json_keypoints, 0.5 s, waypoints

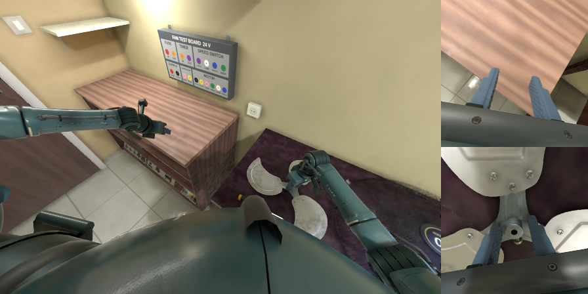R 476 -244 770, 2 1 -100, -53 85 0, 38. L 546 373 931, 61 -3 -79, 0 -100 4, 44. Base. Head 11 49. Camera 106 15 1393, 65 13 -75, 20 -98 0
{"right": {"points": [473.9, -245.3, 890.5, 491.5, -268.5, 770.5, 461.0, -219.4, 770.5]}, "left": {"points": [473.2, 376.1, 1025.9, 546.5, 340.4, 932.2, 546.5, 404.7, 929.8]}, "base": [0.0, 0.0, 0.000], "head": [0.200, 0.850]}

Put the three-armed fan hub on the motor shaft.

{"right": {"points": [473.8, -245.5, 890.8, 485.4, -259.0, 770.8, 467.0, -229.4, 770.8]}, "left": {"points": [473.2, 376.1, 1025.7, 546.5, 340.4, 932.0, 546.5, 404.7, 929.6]}, "head": [0.201, 0.847]}
